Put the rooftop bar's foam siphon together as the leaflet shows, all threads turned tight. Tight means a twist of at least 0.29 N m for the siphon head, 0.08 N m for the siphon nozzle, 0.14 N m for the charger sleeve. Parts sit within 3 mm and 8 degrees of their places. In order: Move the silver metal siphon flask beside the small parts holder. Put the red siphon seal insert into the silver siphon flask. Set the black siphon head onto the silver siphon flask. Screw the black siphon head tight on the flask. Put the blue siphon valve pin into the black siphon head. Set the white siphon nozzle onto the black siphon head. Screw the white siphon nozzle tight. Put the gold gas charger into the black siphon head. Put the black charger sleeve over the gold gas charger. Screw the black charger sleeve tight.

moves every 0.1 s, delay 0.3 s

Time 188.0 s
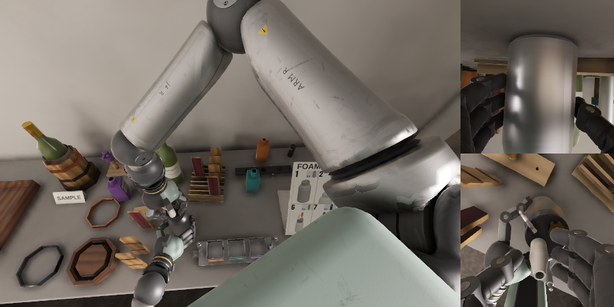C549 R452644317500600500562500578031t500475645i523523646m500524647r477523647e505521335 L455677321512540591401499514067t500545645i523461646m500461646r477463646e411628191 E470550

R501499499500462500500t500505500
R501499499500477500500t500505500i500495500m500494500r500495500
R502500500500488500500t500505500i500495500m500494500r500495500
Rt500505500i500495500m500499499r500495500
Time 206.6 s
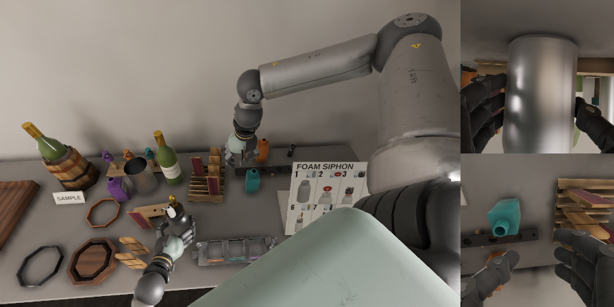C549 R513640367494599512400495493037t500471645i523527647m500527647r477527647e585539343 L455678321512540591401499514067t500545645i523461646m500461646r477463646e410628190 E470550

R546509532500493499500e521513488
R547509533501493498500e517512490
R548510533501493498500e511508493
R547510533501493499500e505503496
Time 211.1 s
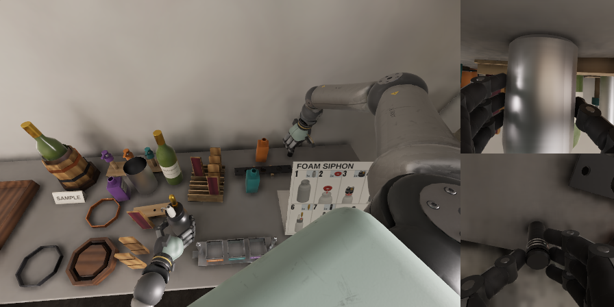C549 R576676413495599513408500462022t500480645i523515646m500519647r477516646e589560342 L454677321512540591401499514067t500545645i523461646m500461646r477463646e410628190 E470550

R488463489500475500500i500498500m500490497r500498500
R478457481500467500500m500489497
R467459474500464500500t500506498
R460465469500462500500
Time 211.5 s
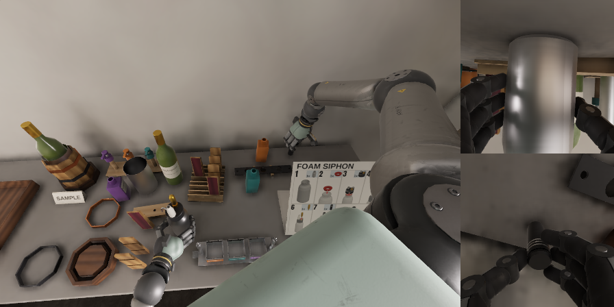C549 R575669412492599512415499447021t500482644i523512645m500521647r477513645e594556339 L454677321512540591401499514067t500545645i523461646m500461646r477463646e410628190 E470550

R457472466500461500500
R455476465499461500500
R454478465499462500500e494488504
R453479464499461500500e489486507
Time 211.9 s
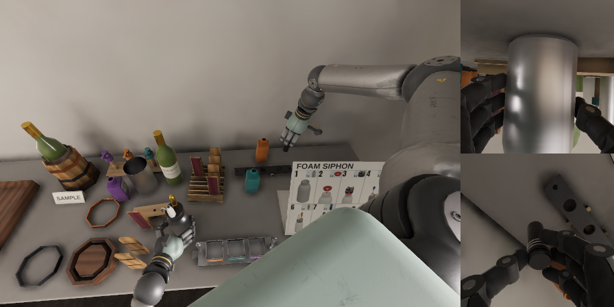C549 R560652401487599507456501410021t500482644i523511645m500521647r477512645e600548335 L454677321512540591401499514067t500545645i523461646m500461646r477463646e410628190 E470550

R454480464499462500500e485487509
R454480463499462501500e482487510
R453480464500462501500
R454480464500462500500 Lt500469494i500518497r500516496
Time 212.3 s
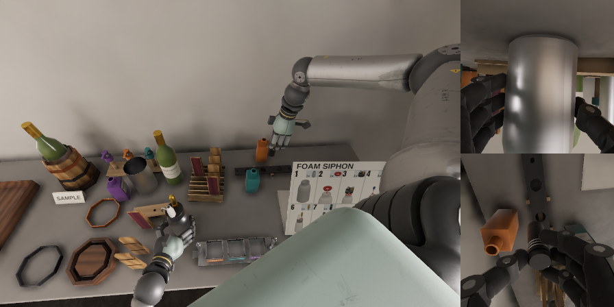C549 R540643386487599499513500401021t500482644i523511645m500521647r477512645e596543338 L454677321512540591401499514067t500545645i523461646m500461646r477463646e410628190 E470550

R453480464499461500500
R453480464499462500500e462482514
R454481464500463500500e460479512
R454480464500462500500
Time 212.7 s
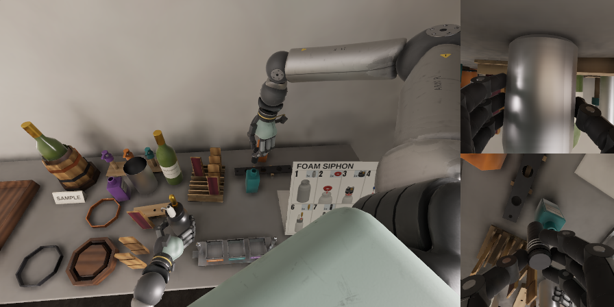C549 R519635370490599492566501425021t500482644i523511645m500521647r477512645e585536343 L454677321512540591401499514067t500545645i523461646m500461646r477463646e410628190 E470550

R453480464499462500500
R453480464499462500500e447477504
R453480464500462501500e444475499
R454480464500462501500e444478495
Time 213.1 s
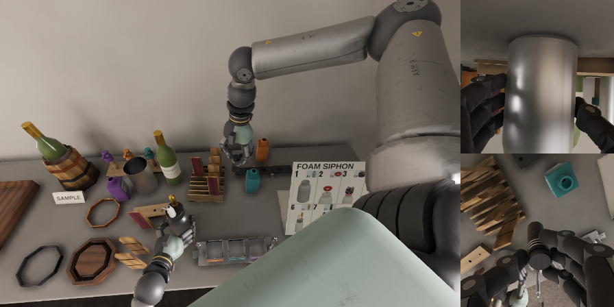C549 R499627354496599487596500474021t500482644i523511645m500521647r477512645e566528348 L455677321512540591401499514067t500545645i523461646m500461646r477463646e410628190 E470550

R454480464500462500500m500488496e443480491
R454481464500463500500e442481486
R456483466500465500500e445483482
R461487469499468500500e451487481
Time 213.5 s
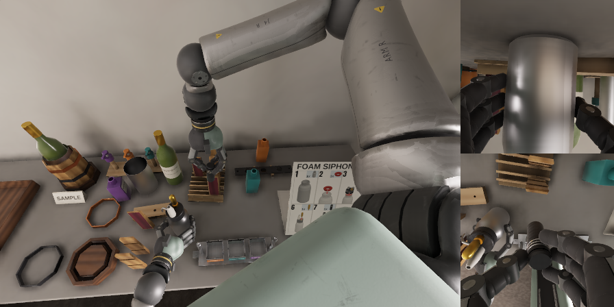C549 R478618338504599487595500532021t500482644i523511645m500521647r477512645e541517346 L455677321512540591401499514067t500545645i523461646m500461646r477463646e411628190 E470550

R473493478499478500500
R485498487500489501500
R494501494500496501500
R498501497
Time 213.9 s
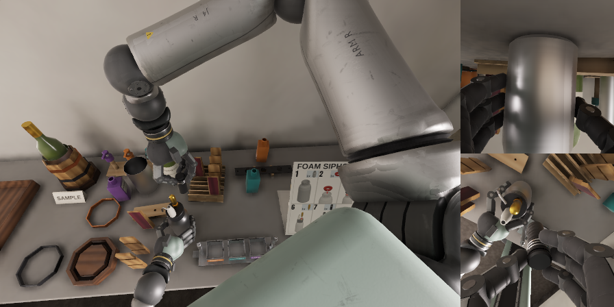C549 R460612325510599491567500574020t500482644i523511645m500520647r477512645e521511338 L455677321512540591401499514067t500545645i523461646m500461646r477463646e411628191 E470550

R500500499500499500500
R500500499
hold
hold
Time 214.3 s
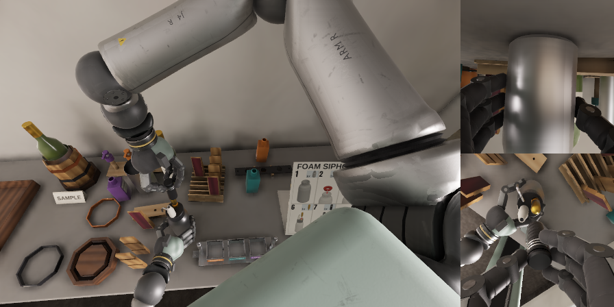C549 R457613322511599491562500579020t500482644i523511645m500520647r477512645e518511337 L455677321512540591401499514067t500545645i523461646m500461646r477463646e411628191 E470550

hold
hold
hold
R503499500
hold
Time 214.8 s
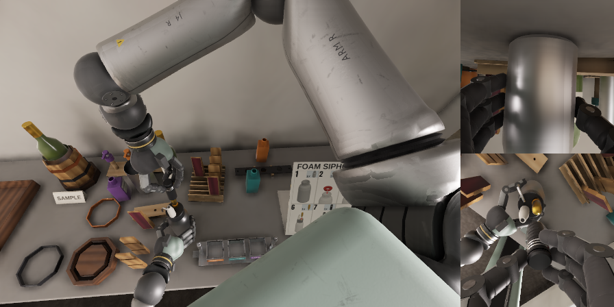C549 R457613322511599492561500579020t500482644i523511645m500520647r477512645e518512337 L455677321512540591401499514067t500545645i523461646m500461646r477463646e411628191 E470550

hold
R501500499
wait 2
R498500501501500499500
R494502503502500498500
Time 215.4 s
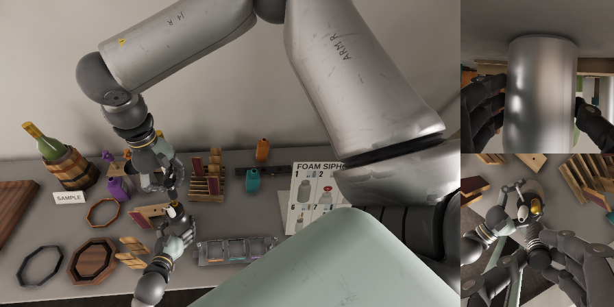C549 R457613322511599492561500579020t500482644i523511645m500520647r477512645e518512337 L455677321512540591401499514067t500545645i523461646m500461646r477463646e411628191 E470550

R491504504503500498500
R490505504503500498500
R493506503
R497507502
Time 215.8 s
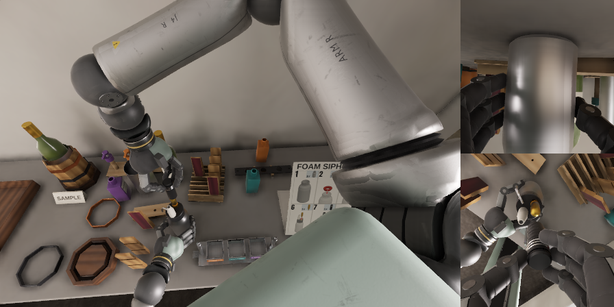C549 R455614323513599494561497579020t500482644i523511645m500520647r477512645e514512336 L455677321512540591401499514067t500545645i523461646m500461646r477463646e411628191 E470550

R500509501
R501510500
R501512499
R501513499
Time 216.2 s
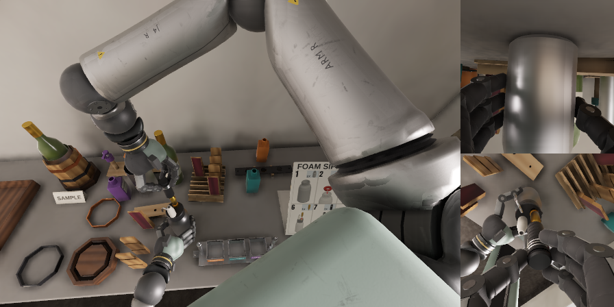C549 R452617325514599495561495579020t500482644i523511645m500520647r477512645e510514335 L455677321512540591401499514067t500545645i523461646m500461646r477463646e411628191 E470550

R501514499
R502515499
R502515499
R501514499
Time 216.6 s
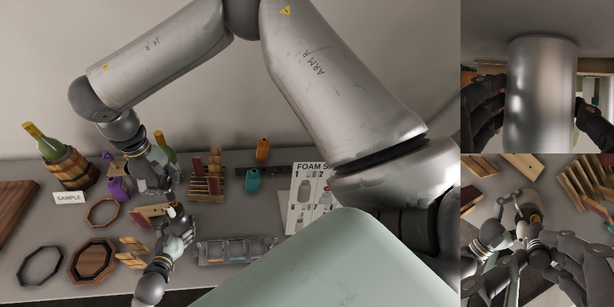C549 R452623325514599495561495579020t500482644i523511645m500520647r477512645e509518336 L455677321512540591401499514067t500545645i523461646m500461646r477463646e411628191 E470550

R501509500t500505499m500487496
R501504499
R501501499
hold
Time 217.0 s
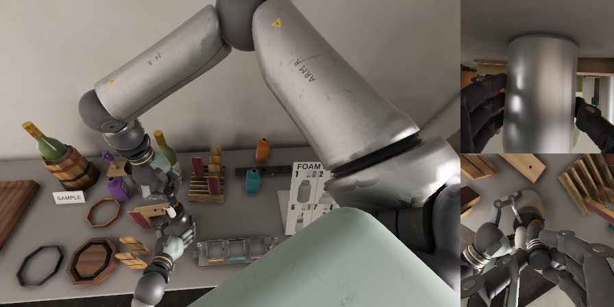C549 R452629325514599495561495579020t500482644i523511645m500520647r477512645e507522337 L455677321512540591401499514067t500545645i523461646m500461646r477463646e411628191 E470550

Rt500508498i500499500r500499500
hold
hold
R502500501
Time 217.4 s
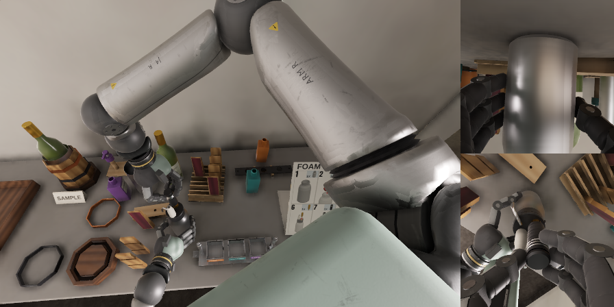C549 R452630325514599496561495579021t500481645i523511645m500519647r477512645e507522337 L455677321512540591401499514067t500545645i523461646m500461646r477463646e411628191 E470550

R503500502499500501500
R503501501
R502501500499499501500
R501501499500494500500
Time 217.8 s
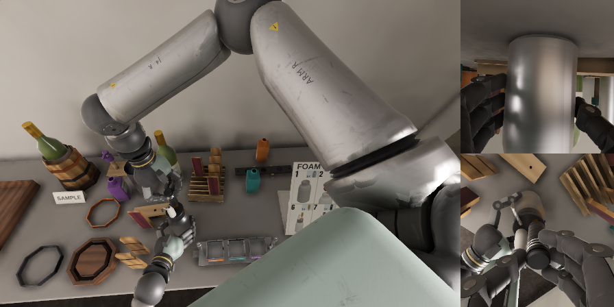C549 R453630325514599495561495579020t500481645i523510645m500519647r477511645e508522337 L455677321512540591401499514067t500545645i523461646m500461646r477463646e411628191 E470550

R501501499500488500500
R501501499500484500500
R501500499500485500500
R501500499500497500500
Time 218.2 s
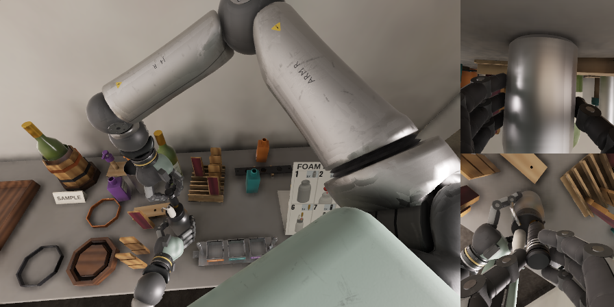C549 R453631325514599495556496583020t500481645i523510645m500519647r477511645e508522337 L455677321512540591401499514067t500545645i523461646m500461646r477463646e411628190 E470550

R501500499500511500500
R502500500500518500500
R502500500500518500500
R501500500501518501500
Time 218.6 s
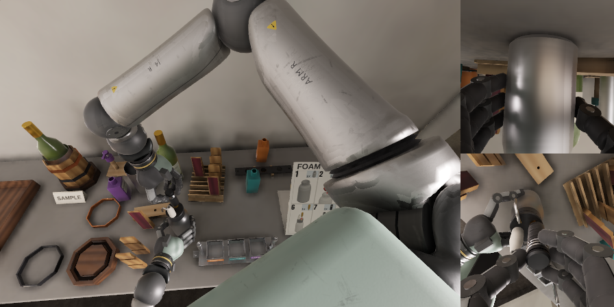C549 R453631325514599497547496588020t500481645i523510645m500519647r477511645e507522337 L455677321512540591401499514067t500545645i523461646m500461646r477463646e411628191 E470550

R501500500501518501500
R501500499500518500500
R501501500500518500500
R501501500500511500500
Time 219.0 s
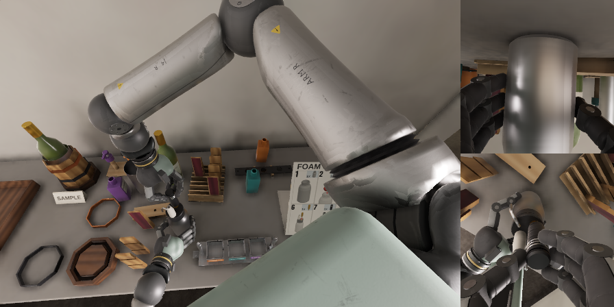C549 R453632325512599493569496572020t500481645i523510645m500519647r477511645e510525339 L455677321512540591401499514067t500545645i523461646m500461646r477463646e411628191 E470550

R501501499500504500500
hold
R501501499
hold
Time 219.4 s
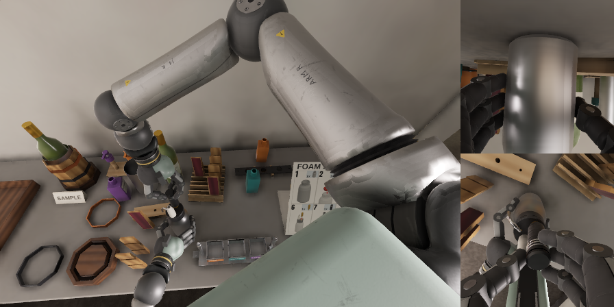C549 R453632326511599491583496556020t500481645i523510645m500519647r477511645e511527341 L455677321512540591401499514067t500545645i523461646m500461646r477463646e411628191 E470550

hold
hold
R501502499
hold
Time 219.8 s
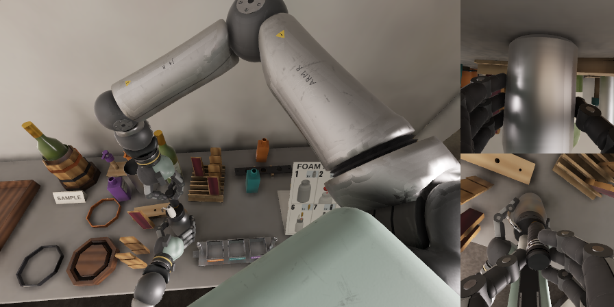C549 R453632326511599491583496556020t500481645i523510645m500519647r477511645e511527341 L455677321512540591401499514067t500545645i523461646m500461646r477463646e411628191 E470550

R501502499
hold
hold
R501503499502502502500
R501503499504506504500
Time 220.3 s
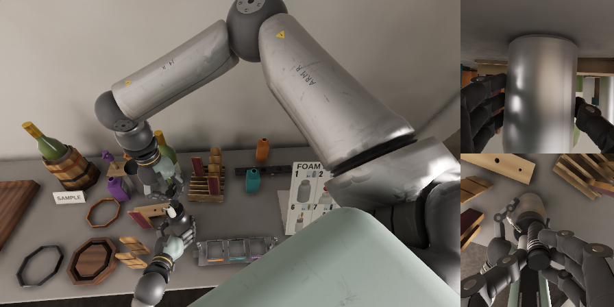C549 R453632326511599491583496556020t500482645i523510645m500520647r477511645e511527341 L455677321512540591401499514067t500545645i523461646m500461646r477463646e411628191 E470550

R502502499505511504500
R502502499505517504500e506502503
R501500499505528504500
R501499499505538504500
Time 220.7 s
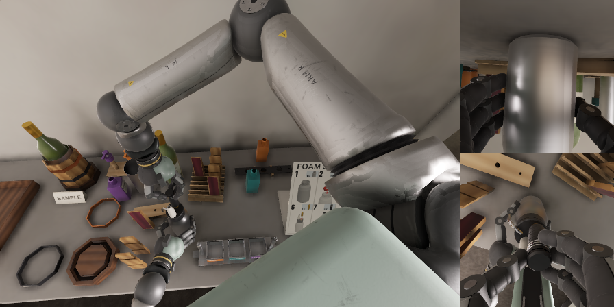C549 R453633326507600494587497550020t500481645i523510645m500520647r477511645e514528342 L455677321512540591401499514067t500545645i523461646m500461646r477463646e411628191 E470550

R501499500504546502500
R501499501502551501500
R501499501501554501500e502511503
R501499500500555500500e500500500
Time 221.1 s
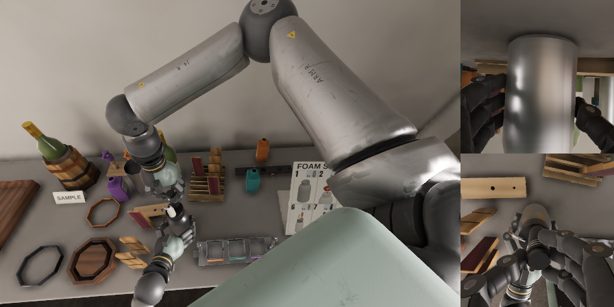C549 R453633325501600500600499505020t500481645i523510645m500520647r477511645e517530344 L455677321513540591401499514067t500545645i523461646m500461646r477463646e411628191 E470550

R501499500500555500500
R501499500501555500500e500499500
R501499500501556500500e499497499
R501499499501555500500e500499500
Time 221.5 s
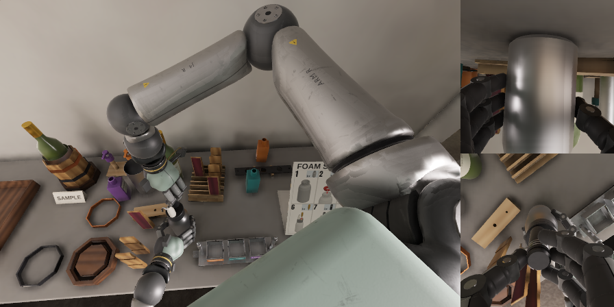C549 R453633326500600500572499431020t500481645i523510645m500520647r477511645e518533345 L455677321513540591401499514067t500545645i523461646m500461646r477463646e411628191 E470550

R502499499501555501500e500497499
R501499499501554501500
R501499499500554500500e500500500
R501499499500554500500e500499500
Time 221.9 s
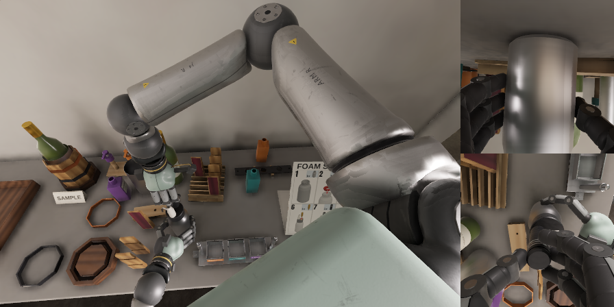C549 R453634325500600500497500400020t500481645i523510645m500520647r477511645e518532345 L455677321513540591401499514067t500545645i523461646m500461646r477463646e411628191 E470550

R500499499501555500500e499501500
R500499498501555500500e498499499
R500499498501556500500
R500499499500555500500e499501500
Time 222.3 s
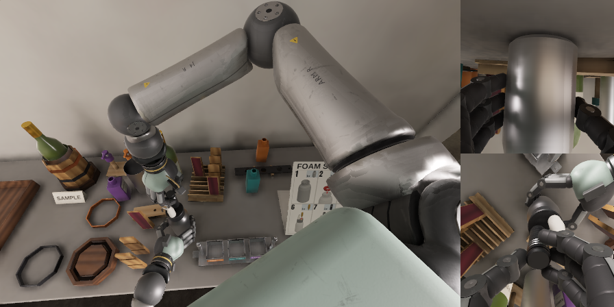C549 R454633325500600500425500434020t500481645i523510645m500520647r477511645e518532345 L455677321513540591401499514067t500545645i523461646m500461646r477463646e411628191 E470550

R500499499500555501500e499498499
R500499499501553501500
R500499499501547500500
R500500499500538500500e501507502
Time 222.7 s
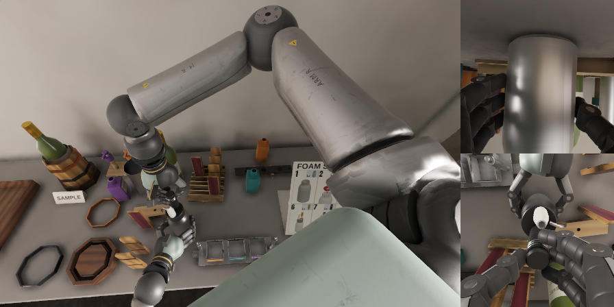C549 R453634325500600500401500511020t500481645i523510645m500519647r477511645e518532345 L455677321513540591401499514067t500545645i523461646m500461646r477463646e411628191 E470550

R500499499500525500500
R500499499500515500500t500507498m500491497
Rt500502499m500497499
R500499500500499500500t500499500m500501500
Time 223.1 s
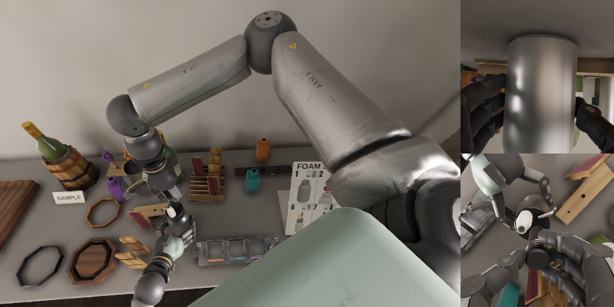C549 R453634325500600500427500569020t500481646i523510645m500519647r477511645e518535346 L455677321513540591401500514067t500545645i523461646m500461646r477463646e411628190 E470550

R500500500500491500500i500501500r500501500
R501500499500483500500i500502500m500501500r500502500
R501499499500470500500t500500499m500501500
R501499500500457500500t500498500i500504500m500503500r500504500e498489497
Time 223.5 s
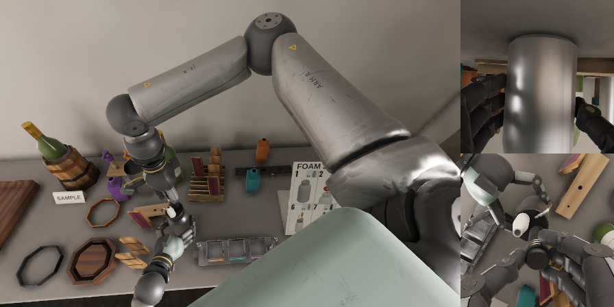C549 R453634325500600500432501573023t500479646i523510645m500520647r477511645e518536346 L455677321513540591401500514067t500545645i523461646m500461646r477463646e411628191 E470550

R501499501500450500500t500494500i500510501m500506500r500509501
R501500501499447500500t500492499i500513501m500507500r500512501
R501500500499446500500t500492499m500505500r500510501e496487495
R501499499500446500500t500498499m500501499r500507500
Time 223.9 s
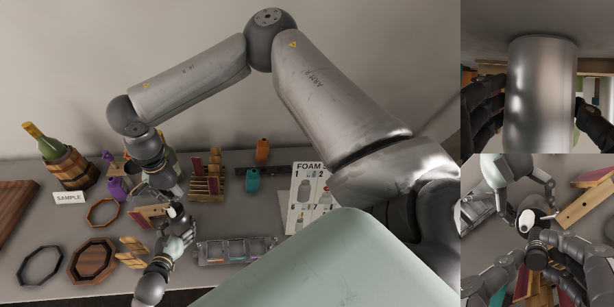C549 R453633325500600500405500530027t500477646i523513645m500522647r477514645e518532345 L455677321512540591401499514067t500545645i523461646m500461646r477463646e411628191 E470550

R501498499500446500500i500503500
R501499499499447500500t500502500r500502500e497488495
R501500500499447500500
R501499500500445500500
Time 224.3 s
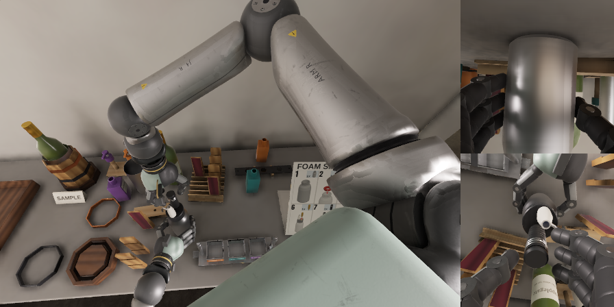C549 R453634325500600500413500450038t500470645i523525646m500526647r477525646e517526343 L455677321512540591401499514067t500545645i523461646m500461646r477463646e411628191 E470550

R501499500500446500500e494486492
R500499500500447500500
R500499499500446500500
R501500499499447500500e493487490
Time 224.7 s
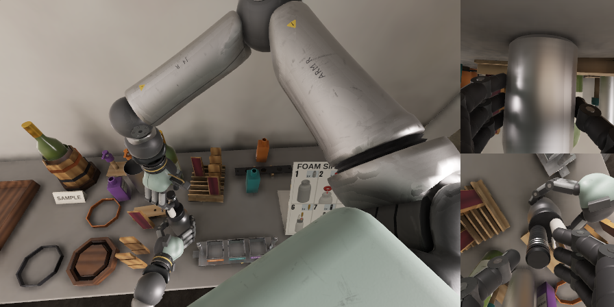C549 R453634325500600500477500403036t500472645i523526646m500526646r477526646e515520340 L455677321512540591401499514067t500545645i523461646m500461646r477463646e411628191 E470550

R501499499499446500500
R501499499500446500500e497497497
R500499499500447500500
R501500499500446500500e499502501
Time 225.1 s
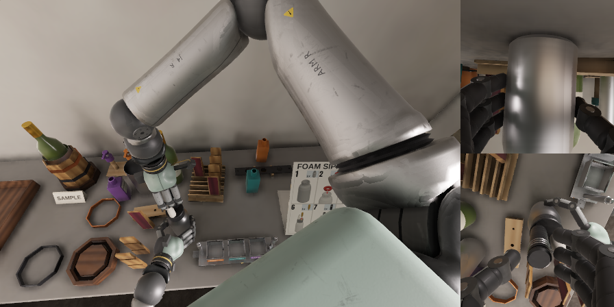C549 R453634326500600500555500416036t500472645i523526646m500526646r477526646e512514336 L455677321512540591401499514067t500545645i523461646m500461646r477463646e411628191 E470550

R501499499500446500500e500502501
R501499499499445500500e500502501
R501499499499446500500e499500499
R501500499500446500500e499501500
